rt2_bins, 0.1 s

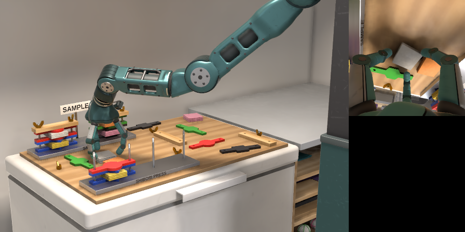R 580 264 42, 0 0 -100, -98 21 0, 74, tips 0 -46 152, 39 22 153, -39 22 152. Base. Camera -768 1239 618, 70 -66 -27, -69 -73 -1

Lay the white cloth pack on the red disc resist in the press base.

0 128 128 126 128 128 128 126 128 128 128 128 128 128 128 128 128 128 128 128
